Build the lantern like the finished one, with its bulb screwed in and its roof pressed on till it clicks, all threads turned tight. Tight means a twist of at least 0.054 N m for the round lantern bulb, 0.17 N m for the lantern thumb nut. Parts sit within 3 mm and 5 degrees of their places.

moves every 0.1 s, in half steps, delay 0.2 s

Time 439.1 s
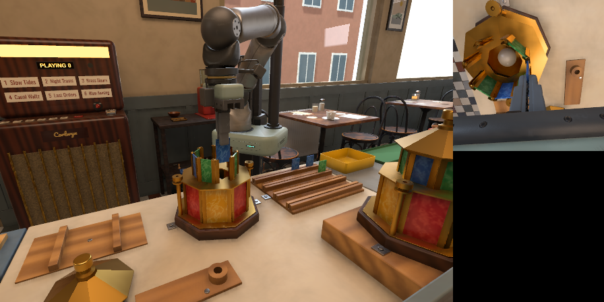C518 R495534380500600500544500410001e533463461

R500544500
R500530500
R498516499
R500506500
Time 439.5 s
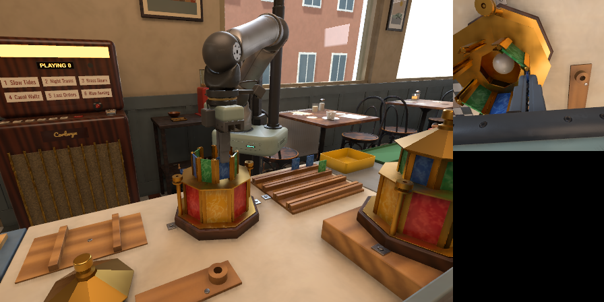C518 R495545380500600500544500410001e535467459

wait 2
R500504500500502500514
hold
R500502500500500500500
hold
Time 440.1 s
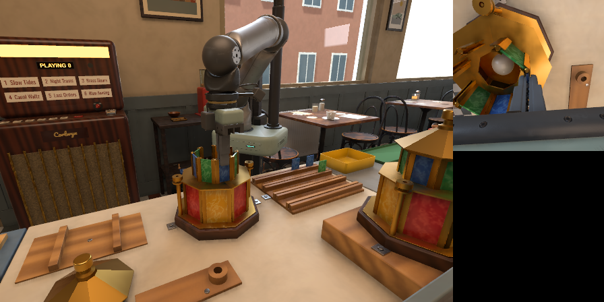C518 R495546380500600500544500410013e535467459

R500488500
R500470500
R506454506
R517446519
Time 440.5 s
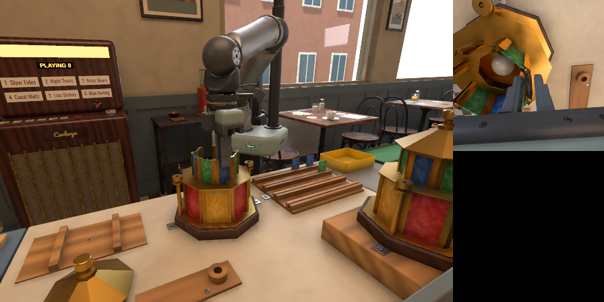C518 R495545380500600500544500410015e534467459

R533462537
R549496558e546464550
R562522569e554466558
R568532576e550466563
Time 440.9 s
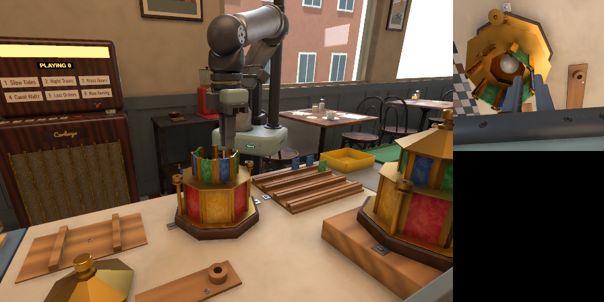C518 R499536384500600500544500410015e536460465

R566534577e543470564
R568536578e539474563
R568536577e535476562
R568536577e531478560
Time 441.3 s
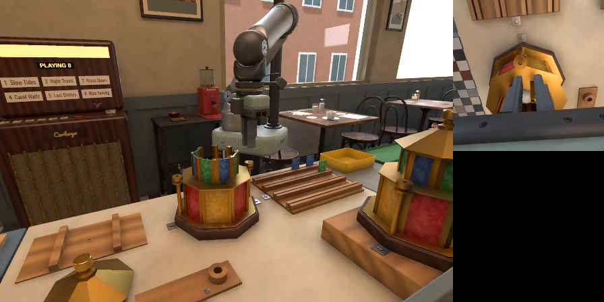C518 R513542400500600500544500410015e547453479

R568536577e527480561
R568536577e525484560
R566536577e522486557
R566536577e521488554
